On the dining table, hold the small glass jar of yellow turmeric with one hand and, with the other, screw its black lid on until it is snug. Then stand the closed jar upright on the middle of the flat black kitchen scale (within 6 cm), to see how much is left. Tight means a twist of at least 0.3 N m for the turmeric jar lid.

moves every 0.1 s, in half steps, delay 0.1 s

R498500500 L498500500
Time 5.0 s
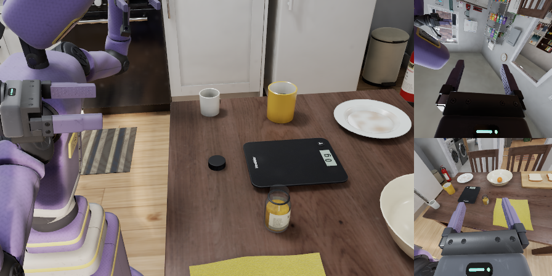C535 R463558352593518533533502406068e426601319 L459562472545507411589510545068e425613512

R510504498502498500500 L510508496498498510500
R530510495504494500500 L528522491495498526500
R550518494506492500500 L545538484494494544500
R564528493508490500500 L559552477493492558500
R572540493508490500500 L561560467495490564500
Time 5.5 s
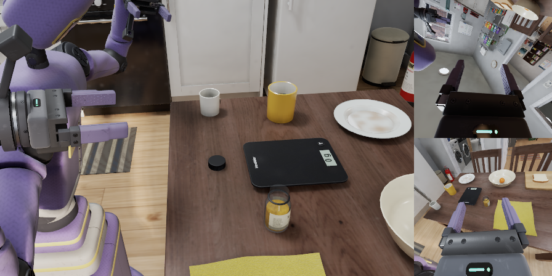C535 R472561351591517538538505407068e428606320 L467569469544515412582533547068e424613513

R578552492506492500500 L560566461497486568500
R578560496506494498500 L548560466501486558500
R574568500504496498500 L531546475502488542500
R568574507502498500500 L527544473504488540500e524480499
R563578513502498500500 L532556460506484550500e553494487
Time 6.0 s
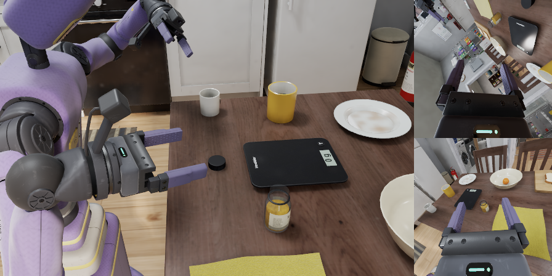C535 R493577350588514545544510411068e432621328 L481585459540537416549569554068e422603516

R557582517 L536570448511476558500e569504479
R551586522498500500500 L533580440517470561500
R543588530496500500500 L529584439523466559500
R538590536496498500500 L523584437527460555500
R530586539494498500500 L515580443530456547500
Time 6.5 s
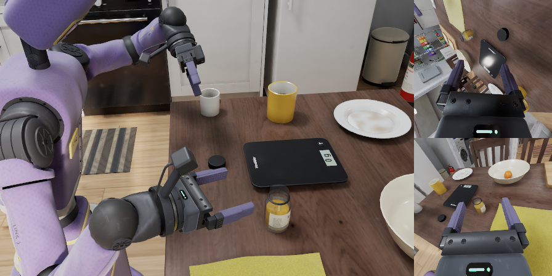C535 R508601357588514546545509411068e431635338 L491606444530568433492571570068e439603509

R524582543492498498500 L512574449534454536500
R516572543492498498500 L508564460535454524500
R510562542494498500500 L505554470533456512500
R506554538494498500500 L501542478526462505500
R504544534 L501532484522468501500
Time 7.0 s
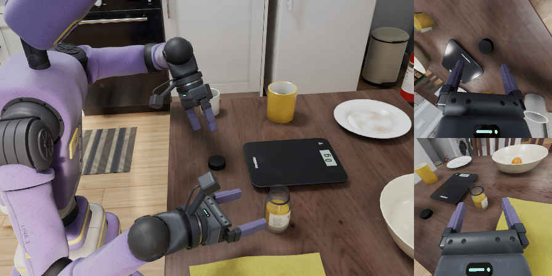C535 R514621368587517547547503412068e427643349 L494625432530591470446542573068e457603494

R499534530496498498500 L502522490518476497500
R499524524 L500516494514482495500
R499514516498500500500 L498510496508488498500
hold
hold
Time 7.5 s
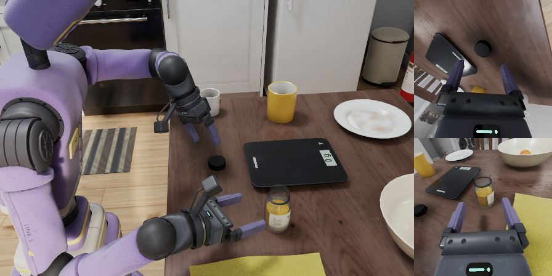C535 R515629374587517547547500412068e424646354 L494630430535593488433534567068e462604486

L498498502
hold
hold
R496496502 L496498502
hold
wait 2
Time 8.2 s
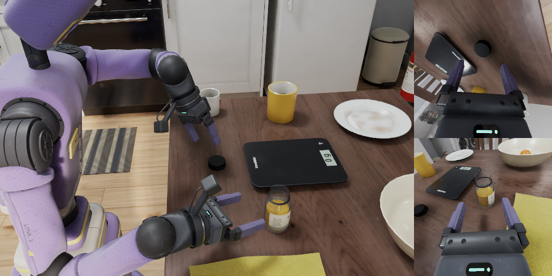C535 R515628374587517547547500412068e424646354 L494630430535593488434534567068e462604486

Re501492486
R498498500e494478458
Re493466438
Re495460434
Re499456440
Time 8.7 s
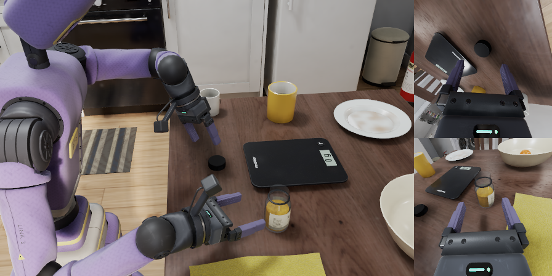C535 R515628374587518547547500412068e422642346 L494630430535593488434534567068e462604486

Re503454446 L498498502
Re506452452
Re508464468
hold
hold
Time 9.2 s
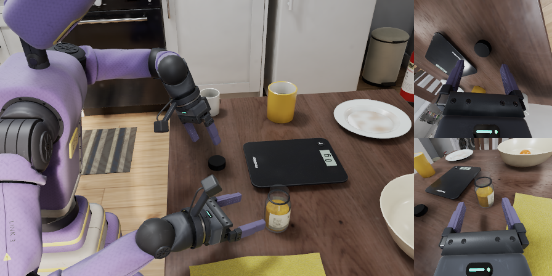C535 R515628374587517547547500412068e422630332 L494630430535593488434534567068e462604486

hold
R506504506 L502504500502500506500
R516512509 L506510500505500514500
R527516513 L508514498507500520500
R531518517 L510518496507500526500
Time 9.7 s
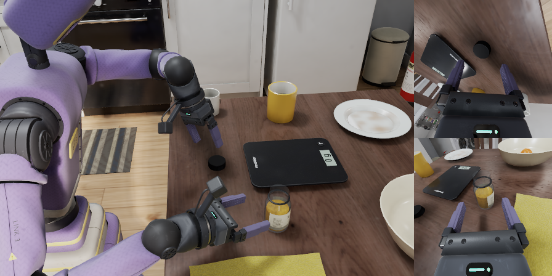C535 R518630375587517547548500412068e424631333 L495631430528595491431527567068e463603485

R533518520 L512520495509500528500e518482467
R535514522 L512520497509500528500
R531508521 L512522497507500524500
R527504519 L508530498505500520500
R523502515 L502534500505500512500
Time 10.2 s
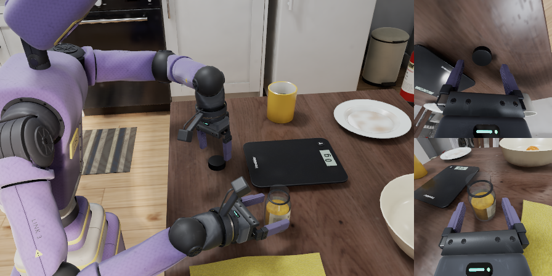C535 R528635380587518547548500412068e433634339 L499638428504600499427503569068e467601476

R519502513 L500530502502500504493
R512500509 L498524502
R506500508 L496518502
R502498506
hold
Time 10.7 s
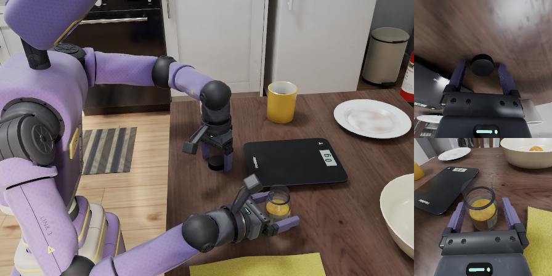C535 R533636382587517547548500412068e438635342 L500645428500600500427499569061e467604473

hold
L498498500500500498494
L498500500
R498498502
hold
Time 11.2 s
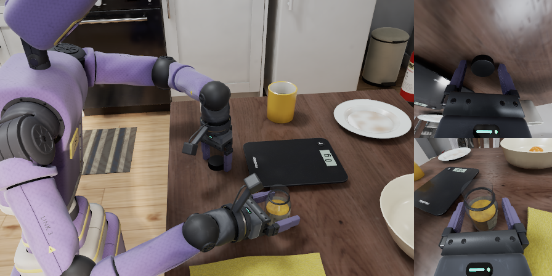C535 R533636382587518547548500412068e438635343 L500645428501600500427500569055e467604473

R496498502500500500460 L496498502500500500460
R496498502500500500460 L496498502500500500460
R496498500500500500460 L498498502500500500460
R496496500500500500460
R496498502500500500490
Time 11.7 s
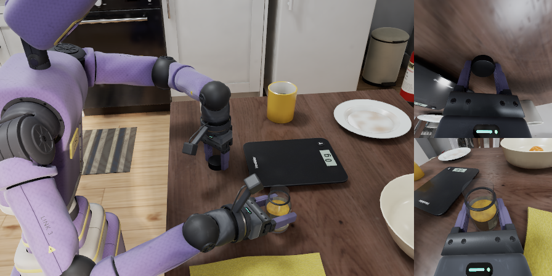C535 R533636382587518547548501412048e438635343 L500645428500600500427500569041e467604473

R496498502500500498490
R496498502500500498490
hold
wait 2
R487486515498494500500 L496478500498488500500
R475476529498488500500 L496454500498476500500
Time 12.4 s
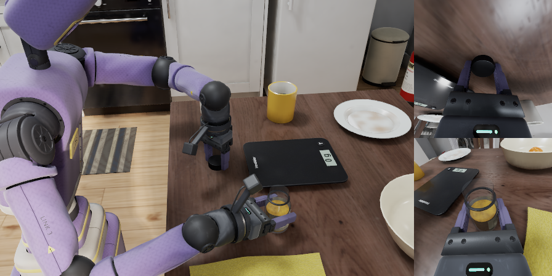C535 R533636382587517547548500412048e438635343 L500645428500600500427500569041e467604473

R464476542500480500500 L496434498500468500500e508456494
R456482552502474500500 L496422496500460500500e510436492
R449488561500470500500 L498412496500454500500e506424492
R445496565500466500500 L498410496500452502500e503420484
R445498565500464500500 L495418488500452502500e499422476
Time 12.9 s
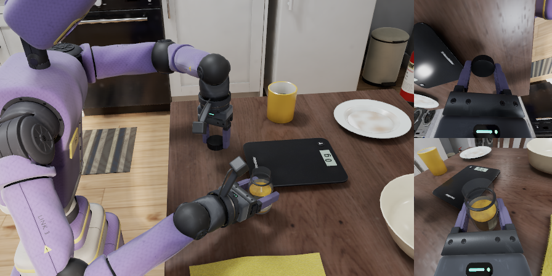C535 R523632394576518563564500423048e437632339 L500627427501600500409501541041e468591473

R445496563500466500500 L497434478500456500500e495434470
R447496561500468500500 L496460466500462498500
R451496558500468498500 L496484456498466498500
R456496550500472498500 L496502462498474500500
R460498544500476500500 L497514474500484500500
